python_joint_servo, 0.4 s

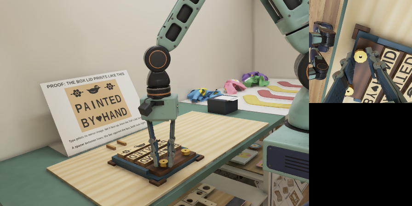R joints -22 24 19 122 -13 35 -73, 344 250 61, 1 0 -100, 84 55 1, 27. Torso joints 294. Base. Camera -134 728 379, 70 -68 -22, -71 -70 -8
arm.servo_j([-0.384, 0.412, 0.333, 2.137, -0.232, 0.617, -1.273])
arm.gripper.move(0.027)
torso.move(0.294)
base.move(0.000, 0.000, 0.000)

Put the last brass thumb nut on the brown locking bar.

arm.servo_j([-0.571, 0.399, 0.118, 2.135, -0.089, 0.606, -0.476])
arm.gripper.move(0.018)
